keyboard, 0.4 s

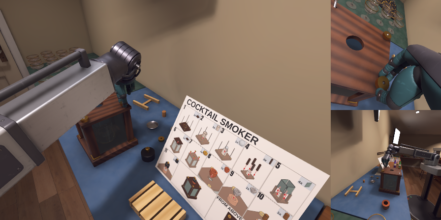R -167 376 614, 1 100 -1, -36 1 93, 21, tips 14 28 122, 24 63 123, 6 64 122, -9 31 75, -18 31 67. Base. Camera 1457, -1 56 83, 100 2 0

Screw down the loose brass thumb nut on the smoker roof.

> d1 e42 x15 thumb 1 3 -2 index -1 -3 0 middle 0 -1 0 ring 0 -1 -4 little 1 -1 -5
